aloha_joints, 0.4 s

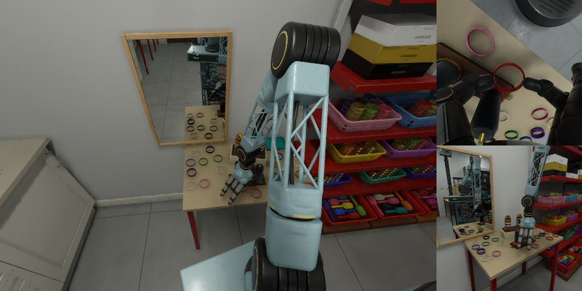R joints 28 40 12 131 -36 12 -93, 505 -139 76, -1 1 -100, -33 94 1, 48, tips 0 -37 161, 30 113 166, 0 34 162, -30 114 165. Torso joints 542. Base. Camera 17 175 956, 66 -24 -71, -34 -94 0
[0.487, 0.699, 0.202, 2.289, -0.622, 0.212, -1.630, 0.31, 0.000, -0.037, 0.161, 0.030, 0.113, 0.166, 0.000, 0.034, 0.162, -0.030, 0.114, 0.165, 0.542, 0.000, 0.000, 0.000]

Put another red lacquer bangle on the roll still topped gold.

[0.745, 0.589, 0.419, 2.220, -0.524, 0.439, -1.958, 0.21, 0.000, -0.029, 0.158, 0.030, 0.109, 0.169, 0.000, 0.023, 0.158, -0.030, 0.109, 0.169, 0.543, 0.000, 0.000, 0.000]
